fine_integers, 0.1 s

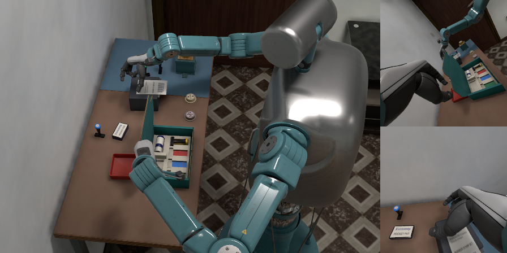R 632 -128 998, 18 47 -87, 90 -42 -4, 47, tips 16 4 124, 16 89 125, 6 44 75. L 418 256 1103, 14 -22 -97, -49 83 -26, 11, tips 15 -28 124, 15 -66 126, 6 -44 74. Base. Camera 71 960 2213, 19 -61 -77, -96 -29 0
63200,-12767,99765,-23447,-14739,-5971,4685,1551,450,12434,1567,8888,12519,635,4381,7453,41806,25568,110287,-8009,29357,-3887,1120,1496,-2845,12446,1509,-6574,12595,610,-4354,7403,0,0,0

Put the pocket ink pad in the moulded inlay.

63205,-12850,99768,-23433,-14733,-5983,4686,1541,416,12432,1571,8910,12518,637,4384,7462,41815,25495,110285,-8009,29362,-3857,1054,1483,-2858,12445,1495,-6555,12590,600,-4372,7413,-423,-4808,915
